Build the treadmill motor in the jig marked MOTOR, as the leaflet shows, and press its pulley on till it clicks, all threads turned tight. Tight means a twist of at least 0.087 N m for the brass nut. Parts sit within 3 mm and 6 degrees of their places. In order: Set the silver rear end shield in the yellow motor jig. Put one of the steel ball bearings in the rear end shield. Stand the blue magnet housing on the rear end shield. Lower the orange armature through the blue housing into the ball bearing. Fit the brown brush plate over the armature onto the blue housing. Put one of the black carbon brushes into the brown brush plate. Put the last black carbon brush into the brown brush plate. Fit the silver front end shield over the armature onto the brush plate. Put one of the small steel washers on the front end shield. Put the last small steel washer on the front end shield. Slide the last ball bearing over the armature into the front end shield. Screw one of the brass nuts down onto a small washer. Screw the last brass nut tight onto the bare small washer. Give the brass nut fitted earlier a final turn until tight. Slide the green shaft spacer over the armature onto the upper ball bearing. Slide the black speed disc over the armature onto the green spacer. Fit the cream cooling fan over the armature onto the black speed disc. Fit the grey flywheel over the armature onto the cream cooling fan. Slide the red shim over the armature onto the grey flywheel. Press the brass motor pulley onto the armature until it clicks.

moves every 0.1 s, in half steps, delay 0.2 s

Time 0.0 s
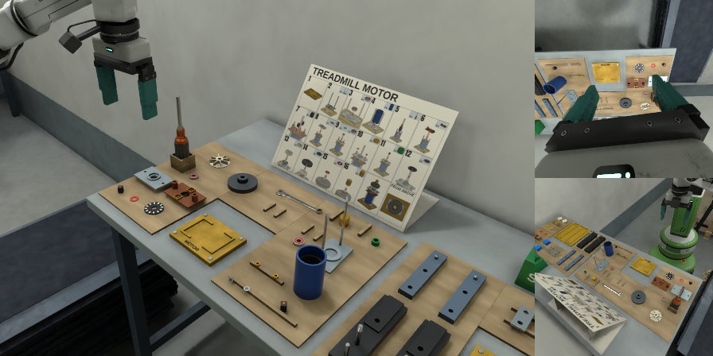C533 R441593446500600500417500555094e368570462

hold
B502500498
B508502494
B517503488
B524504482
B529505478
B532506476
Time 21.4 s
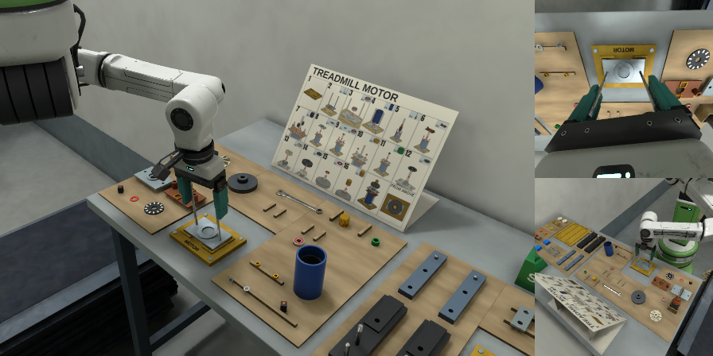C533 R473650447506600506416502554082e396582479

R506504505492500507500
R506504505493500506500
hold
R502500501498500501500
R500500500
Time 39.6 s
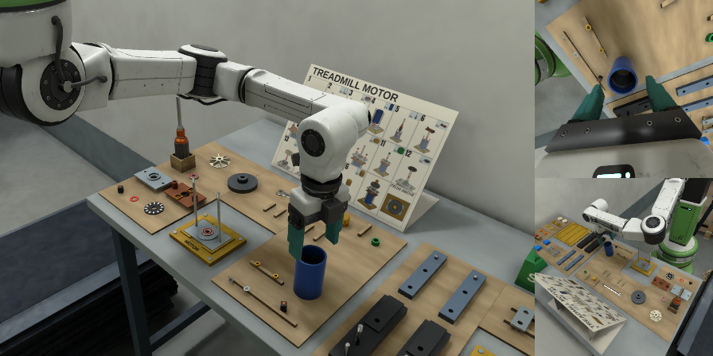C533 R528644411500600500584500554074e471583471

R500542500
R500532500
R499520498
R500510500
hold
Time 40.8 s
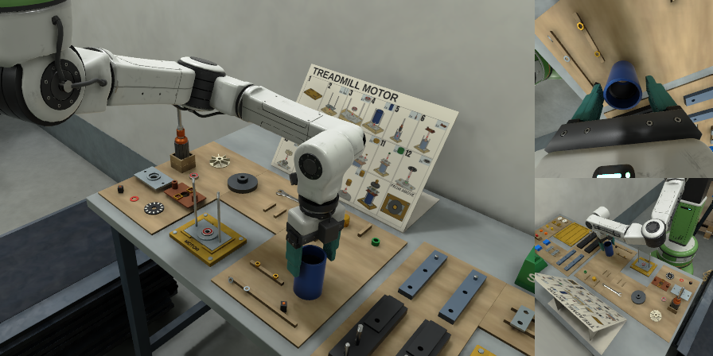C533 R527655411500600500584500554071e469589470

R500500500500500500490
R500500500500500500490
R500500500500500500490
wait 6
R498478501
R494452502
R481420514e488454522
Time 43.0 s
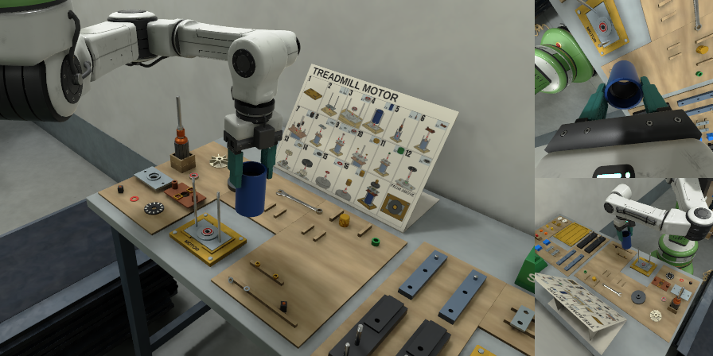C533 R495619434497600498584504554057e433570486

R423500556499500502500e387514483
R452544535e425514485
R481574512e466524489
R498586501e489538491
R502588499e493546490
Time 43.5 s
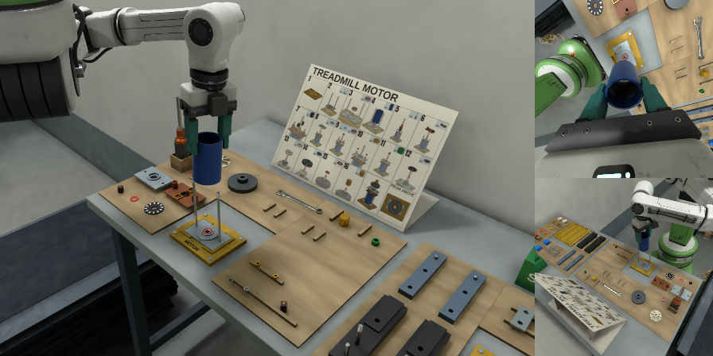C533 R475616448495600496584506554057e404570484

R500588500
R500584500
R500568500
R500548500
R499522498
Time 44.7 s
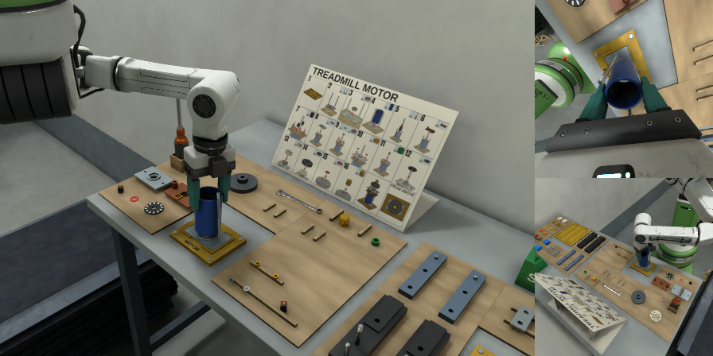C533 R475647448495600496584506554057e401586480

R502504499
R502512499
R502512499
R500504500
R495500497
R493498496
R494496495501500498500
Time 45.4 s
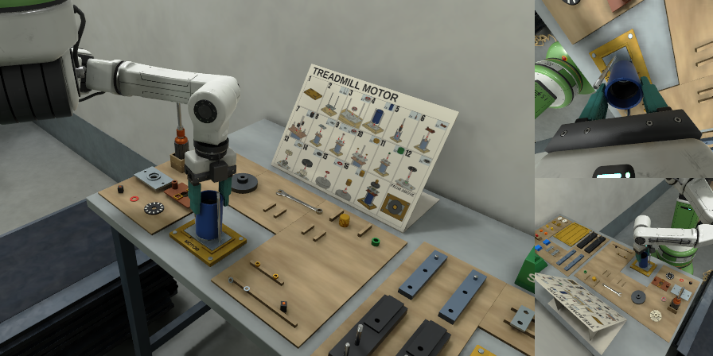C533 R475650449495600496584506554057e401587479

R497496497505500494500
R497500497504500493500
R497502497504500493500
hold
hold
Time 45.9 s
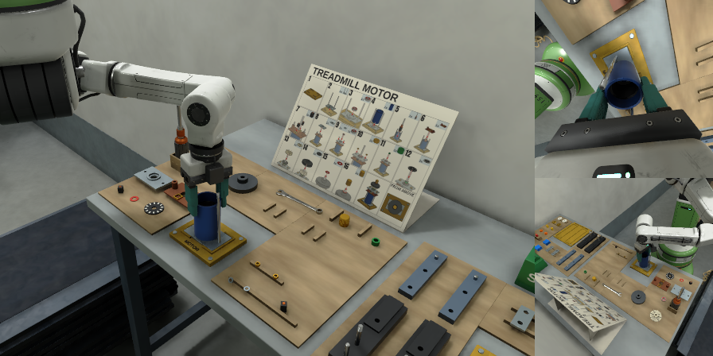C533 R474651448498600499584502554057e398588478

R500496500
hold
hold
hold
R500500500500500500510
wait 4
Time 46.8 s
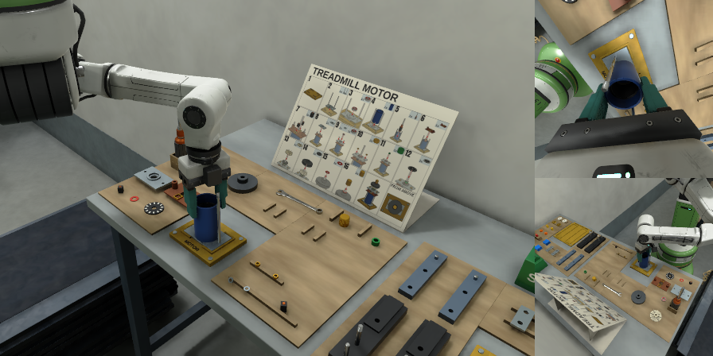C533 R474652448500600500584500554057e397588477

hold
hold
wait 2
R499478498
R500454500
R499430504
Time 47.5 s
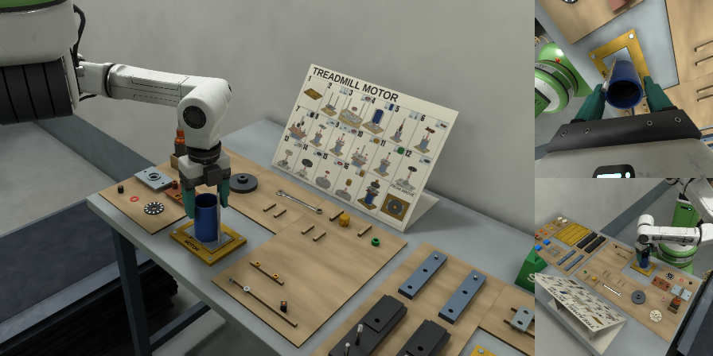C533 R474651448500600500584500554067e397588478

R496416514
R484420544
R471436579500500500461
R464454604
R462466611e440458480
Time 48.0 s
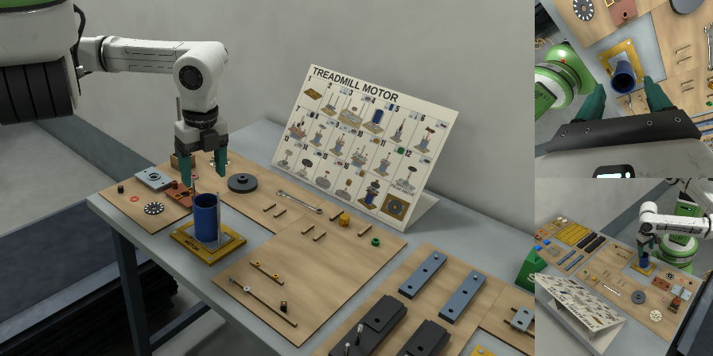C533 R472634452500600500584500554067e395579480

R461470616e450478479
R459470616e463488482
R459472614e473498485
R461472614e485498492
R462472613e495498497
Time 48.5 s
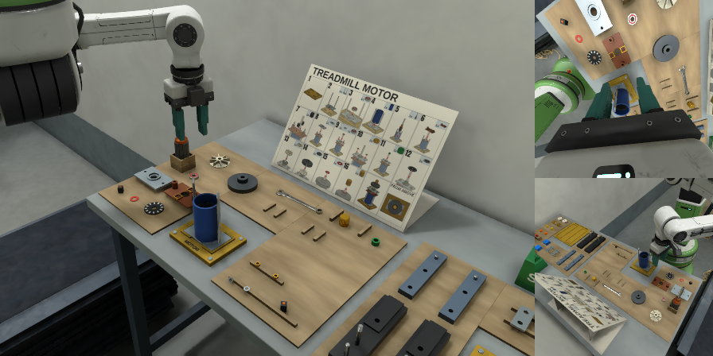C533 R461624484500600499584500554040e380571475

R462472613e502500501
R463472609e510500505
R466476598e515500508
R474482574
R484488551e512502507
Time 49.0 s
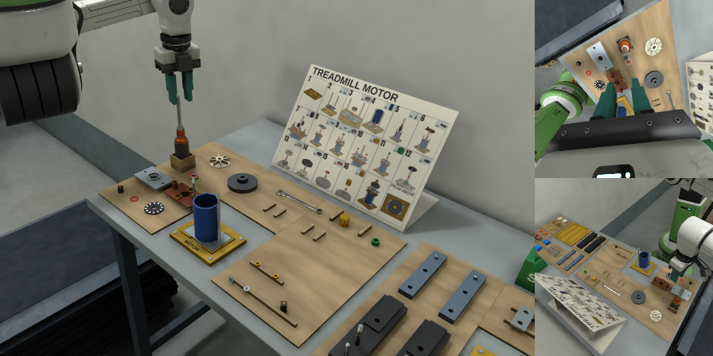C533 R451616513500600499584500554028e379571474

R493494527
hold
hold
hold
hold
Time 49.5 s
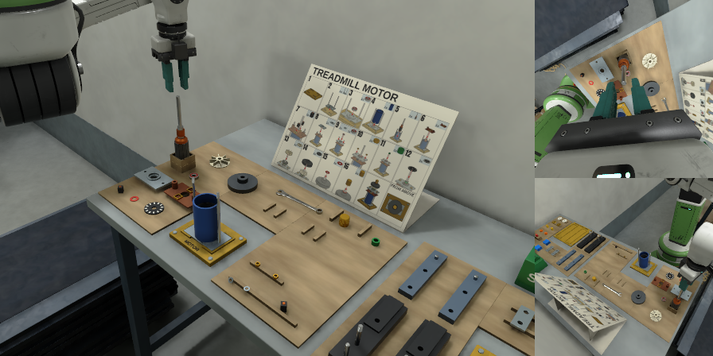C533 R448614523500600500584500554028e382571476

hold
R501514498
R501530496
R499542496
R499542498
R500532500
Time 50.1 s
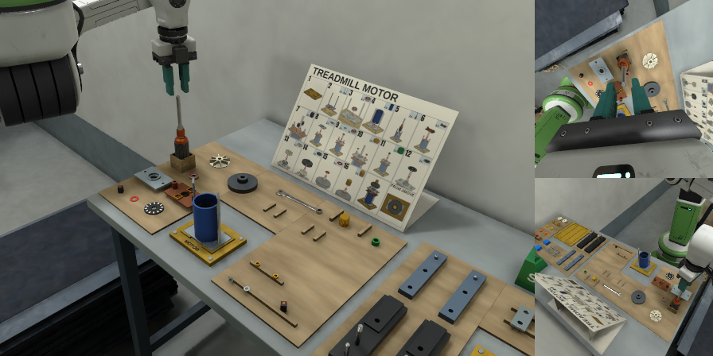C533 R448617522500600500584500554028e382572475

R500520500
hold
hold
R500500500
R500500500500500500472
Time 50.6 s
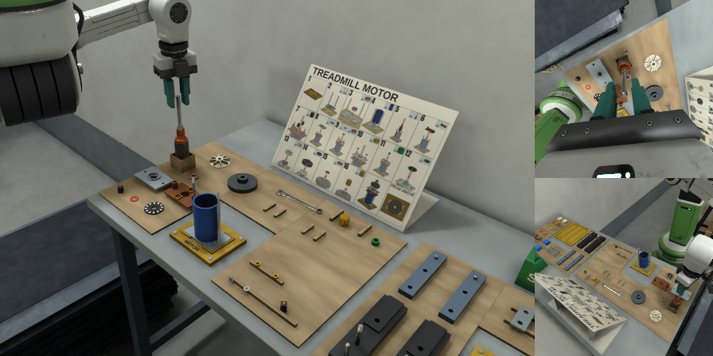C533 R448625522500600500584500554028e382577474

hold
hold
hold
hold
hold
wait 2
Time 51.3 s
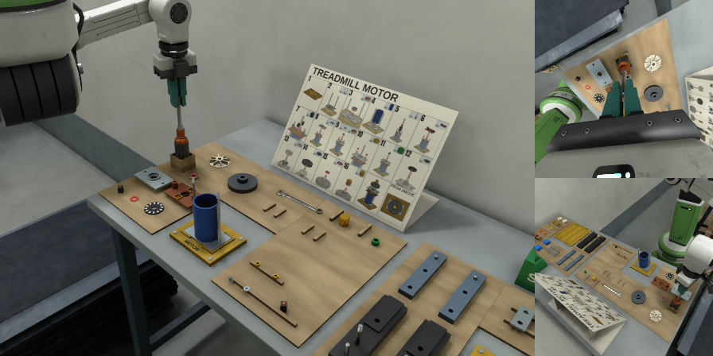C533 R448625522500600500584500554010e382577474

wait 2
Re502508499
Re507530496
Re513544494
Re519550494
Re519548492
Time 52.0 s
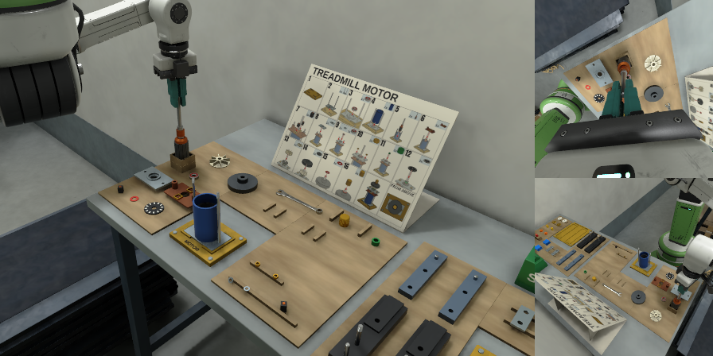C533 R448625522500600500584500554009e382579474

hold
hold
hold
Re506512498
Re513528496
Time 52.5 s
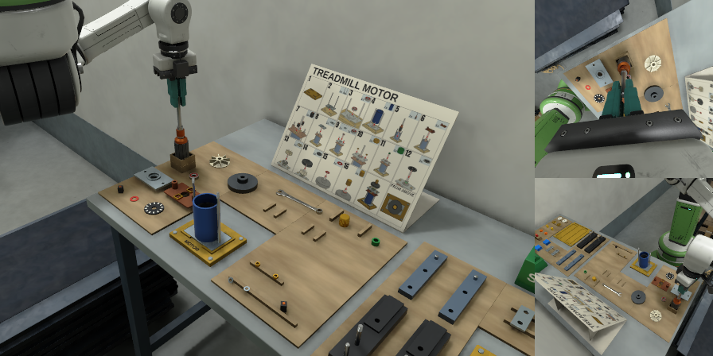C533 R448625522500600500584500554009e385588473

Re521538494
Re523540493
hold
hold
hold
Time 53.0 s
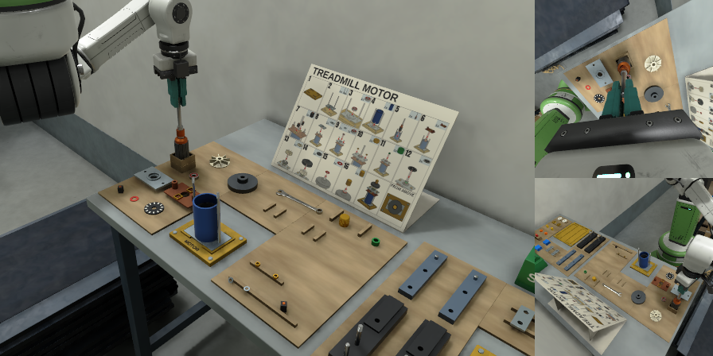C533 R448625522500600500584500554009e389595472

R500494500
R500482500e504488499
R500462500e504470499
R501446498e502454501
R500440500e499448504
R500444500e499450504
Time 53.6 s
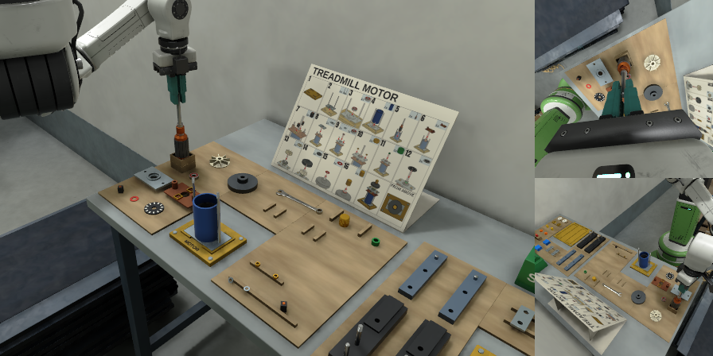C533 R448621522500600500584500554009e390593472

R500454500e500458500
R499472498e499468496
hold
hold
R500496500
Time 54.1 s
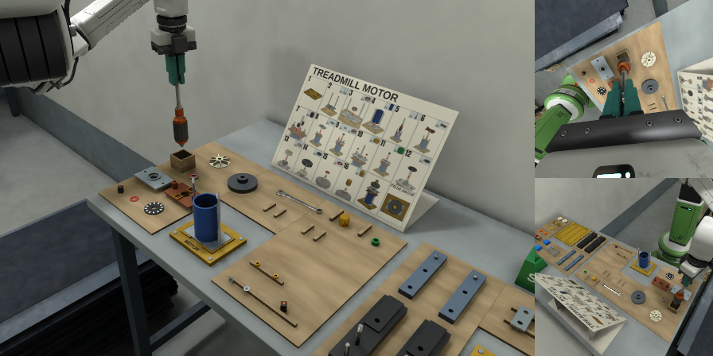C533 R448610522500600500584500554009e390581472

hold
hold
R503474495e493480506
R504452486e487460512
R513442459e480454510
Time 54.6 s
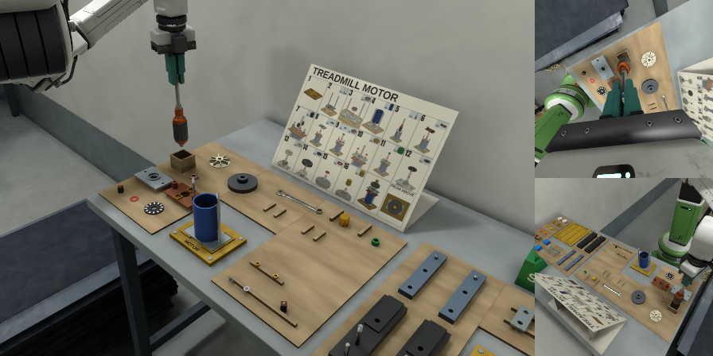C533 R448610522500600500584500554009e390581472

R525446428e474458505
R533456407e472454504
R535466398e472448504
R535472394e477438507
R535474392e484428511
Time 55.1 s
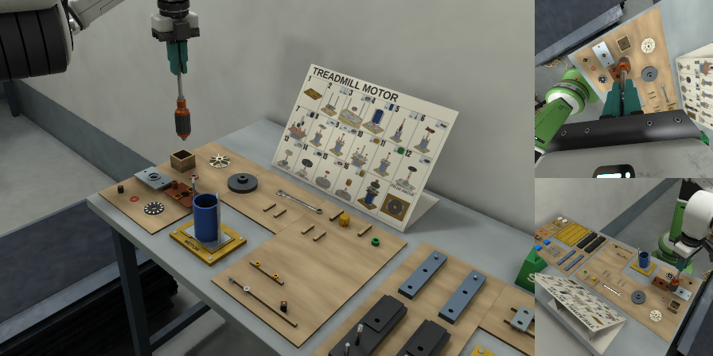C533 R453598509500600500584500554009e385571474

R535476394e494420514
R535474394e515458516
R535474394
R537474393
R537474393
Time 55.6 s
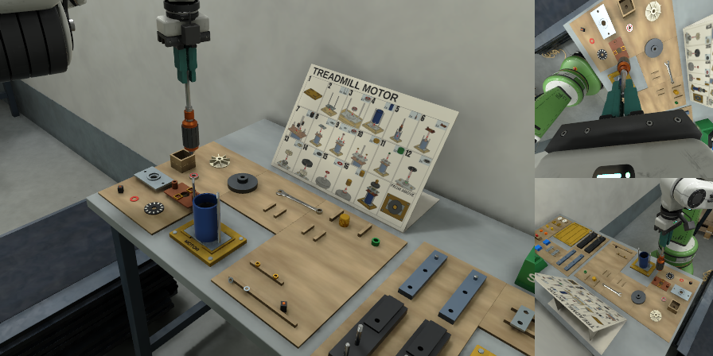C533 R462592481500600500584500554009e383555476

R536478396
R532502405e565496523
R528526419e553494518
R518540449e532498509
R506540479e507496502
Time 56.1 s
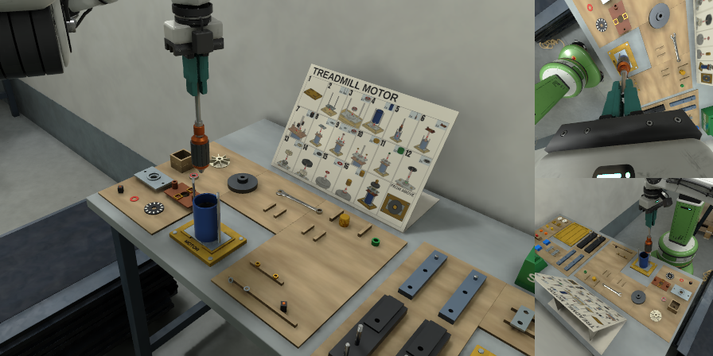C533 R471588456500600500584500554009e398554483

R501524498e496496499
Re498494501
hold
R500496500
hold
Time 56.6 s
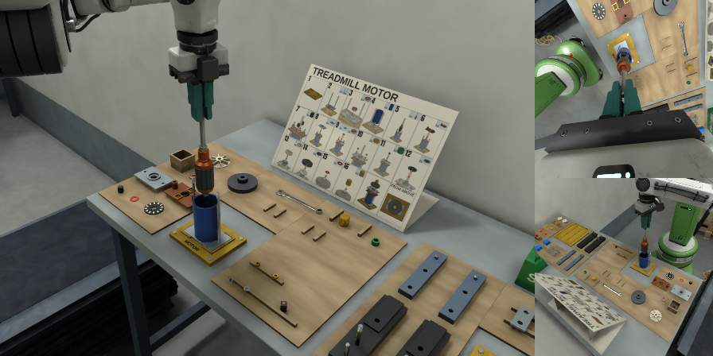C533 R474597447500600500584500554009e401554483

R501504502
R499520502e495500497
R499536502e493502496
R499548502e490510495
R500556500e494510495
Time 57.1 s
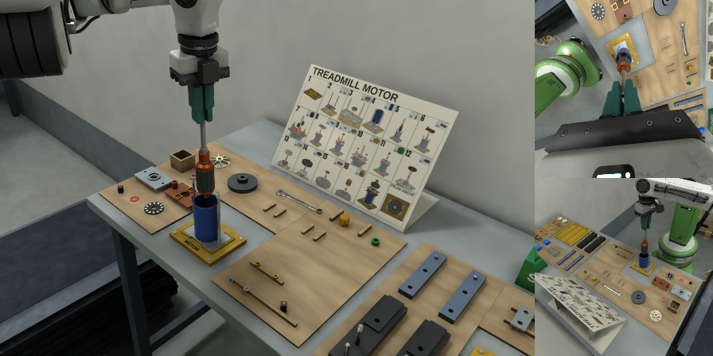C533 R474599448500600500584500554009e400555483

R498560501e494520493
R498554501e496528493
R500546500e500524494
R499536498
R498524499
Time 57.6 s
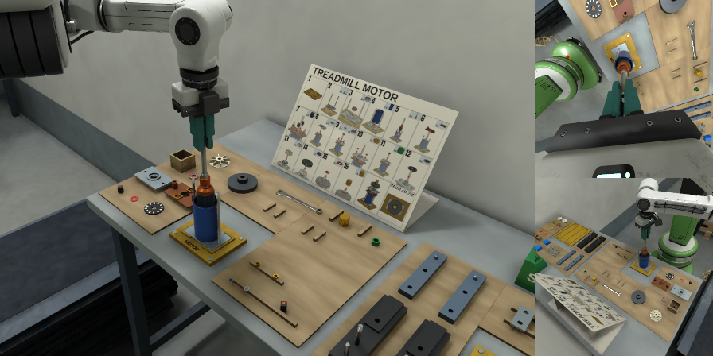C533 R473614448500600500584500554009e398560482

R499516498
R500514500
R500510500
hold
hold
